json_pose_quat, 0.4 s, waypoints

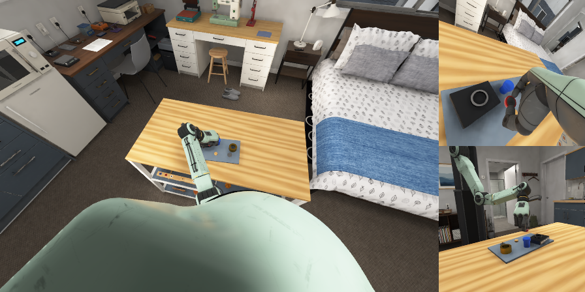R 519 379 72, 0 -1 -100, 88 -47 0, 12, tips 22 34 129, 24 77 130, 8 53 79, -13 50 71. Camera 101 56 884, 46 28 -84, 53 -85 1
{"arm": {"position": [0.519, 0.379, 0.072], "rotation": [0.005, 0.858, 0.513, -0.006], "gripper": 0.012, "thumb": [0.022, 0.034, 0.129], "index": [0.024, 0.077, 0.130], "middle": [0.008, 0.053, 0.079], "ring": [-0.013, 0.050, 0.071]}}

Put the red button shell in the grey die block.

{"arm": {"position": [0.534, 0.439, 0.070], "rotation": [0.002, 0.873, 0.488, -0.005], "gripper": 0.000, "thumb": [0.022, 0.036, 0.127], "index": [0.024, 0.073, 0.129], "middle": [0.008, 0.053, 0.078], "ring": [-0.013, 0.050, 0.069]}}
